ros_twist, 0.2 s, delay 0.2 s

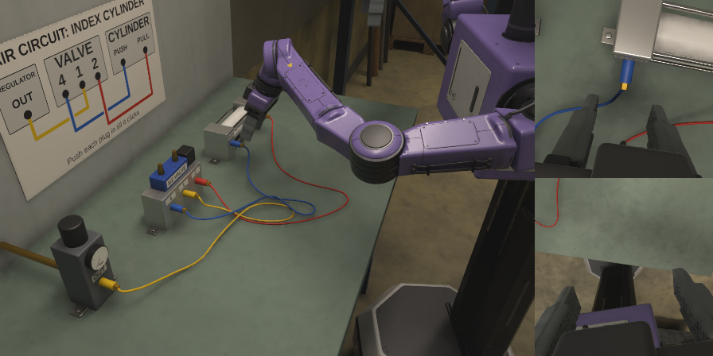R 335 -126 1230, 0 0 -100, 0 -100 0, 94. L 607 -50 964, 33 -12 -94, -34 -94 0, 50. Base. Camera 513 947 1529, 4 -81 -58, -100 -5 0

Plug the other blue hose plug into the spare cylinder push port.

right_twist: {linear: {x: 0.000, y: 0.000, z: 0.000}, angular: {x: 0.00, y: 0.00, z: 0.00}}
right_gripper: {position: 0.094}
left_twist: {linear: {x: -0.044, y: 0.017, z: 0.034}, angular: {x: 0.00, y: 0.00, z: 0.00}}
left_gripper: {position: 0.050}
cmd_vel: {linear: {x: 0.000, y: 0.000}, angular: {z: 0.00}}
